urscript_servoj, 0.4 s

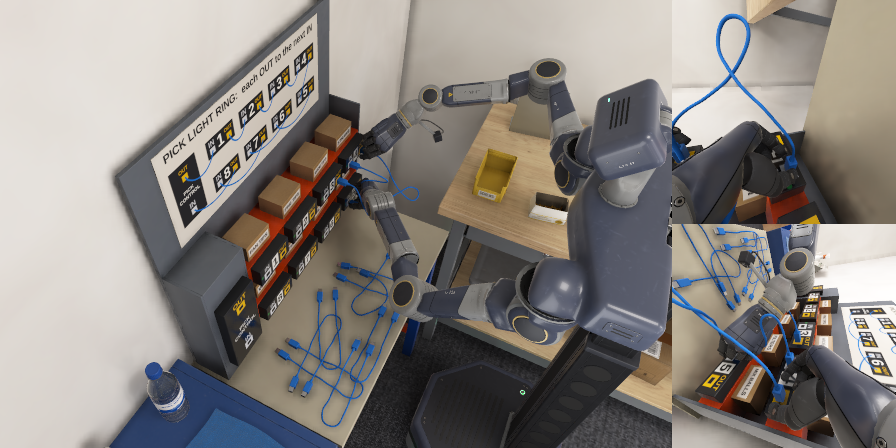R joints 55 98 -106 76 -33 34 65, 640 -239 268, 69 0 -72, 1 100 1, 22, tips 15 21 125, 15 72 125, 7 43 73, -10 40 65, -21 39 58. L joints -11 56 -57 46 47 -32 -65, 641 -171 110, 72 -3 -69, 8 100 5, 3, tips 19 -34 124, 19 -59 126, 7 -45 63, -10 -43 55, -22 -42 51. Torso joints 654. Base. Camera 193 839 1280, 30 -58 -76, -89 -46 1
servoj([0.9544, 1.7093, -1.8507, 1.3242, -0.5744, 0.5848, 1.1333]) # right
rq_move(198) # right
set_thumb([0.015, 0.021, 0.125]) # right
set_index([0.015, 0.072, 0.125]) # right
set_middle([0.007, 0.043, 0.073]) # right
set_ring([-0.010, 0.040, 0.065]) # right
set_little([-0.021, 0.039, 0.058]) # right
servoj([-0.1910, 0.9733, -0.9933, 0.8015, 0.8155, -0.5531, -1.1420]) # left
rq_move(248) # left
set_thumb([0.019, -0.034, 0.124]) # left
set_index([0.019, -0.059, 0.126]) # left
set_middle([0.007, -0.045, 0.063]) # left
set_ring([-0.010, -0.043, 0.055]) # left
set_little([-0.022, -0.042, 0.051]) # left
set_torso([0.654])
set_base([0.000, 0.000, 0.0000])

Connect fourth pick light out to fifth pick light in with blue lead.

servoj([0.9498, 1.7083, -1.8518, 1.3190, -0.5747, 0.5861, 1.1337]) # right
set_index([0.015, 0.073, 0.126]) # right
set_middle([0.006, 0.043, 0.074]) # right
set_little([-0.021, 0.039, 0.059]) # right
servoj([-0.2062, 1.0012, -0.9824, 0.7405, 0.8744, -0.5397, -1.2053]) # left
rq_move(255) # left
set_thumb([0.020, -0.069, 0.107]) # left
set_index([0.023, -0.023, 0.106]) # left
set_ring([-0.010, -0.044, 0.055]) # left
set_base([0.000, 0.000, -0.0005])
